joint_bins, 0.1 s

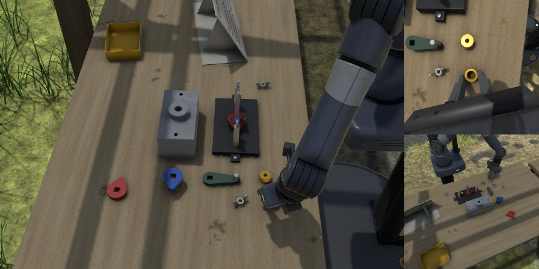R joints -59 56 82 -21 58 -39, 346 339 22, 14 -35 -93, -93 -37 0, 28. Torso joints 564. Base. Camera 471 964 958, 5 -66 -75, -100 -6 -1

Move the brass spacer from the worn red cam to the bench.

128 129 128 128 128 128 0 128 128 128 128
